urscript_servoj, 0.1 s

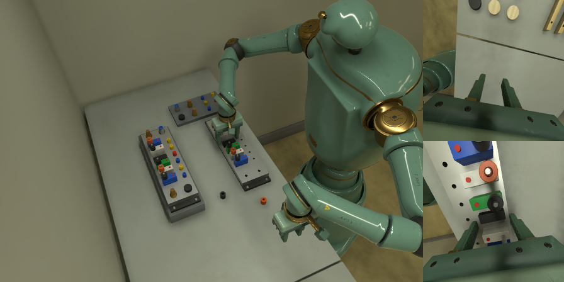R joints 76 37 -82 108 106 -109 9, 448 -144 849, 0 0 -100, 99 11 0, 68. L joints 78 73 -61 116 132 -125 2, 424 367 982, 0 0 -100, 99 11 0, 36. Torso joints 291. Camera 722 759 1920, -15 -64 -75, -96 28 -5
servoj([1.3282, 0.6439, -1.4363, 1.8923, 1.8430, -1.9045, 0.1589]) # right
rq_move(97) # right
servoj([1.3617, 1.2691, -1.0690, 2.0215, 2.2994, -2.1796, 0.0284]) # left
rq_move(172) # left
set_torso([0.291])

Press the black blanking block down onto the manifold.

servoj([1.3298, 0.6116, -1.4443, 1.8813, 1.8369, -1.9038, 0.1797]) # right
